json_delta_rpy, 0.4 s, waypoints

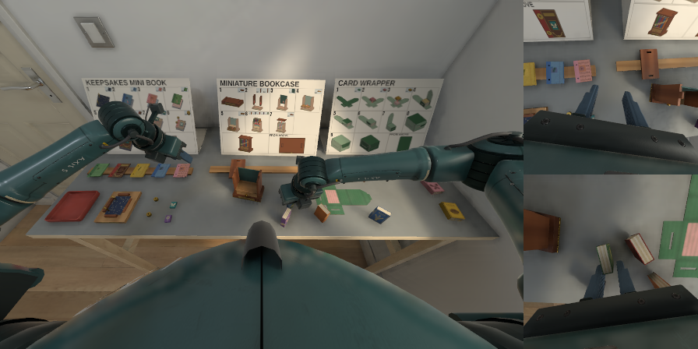R 409 -105 37, 20 5 -98, 23 -97 0, 22. L 503 254 157, 43 -12 -89, -28 -96 -1, 44. Base. Head 0 50. Camera 107 0 541, 65 0 -76, 0 -100 0

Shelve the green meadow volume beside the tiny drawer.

{"right": {"position": {"x": -0.1, "y": 0.1, "z": -1.1}, "grip": 0.08}, "left": {"position": {"x": 0.6, "y": 0.6, "z": -0.8}, "rotation": {"roll": 0.0, "pitch": 0.3, "yaw": 0.3}}, "base": {"forward": 0.3, "left": 0.2, "turn_left": 0.0}}
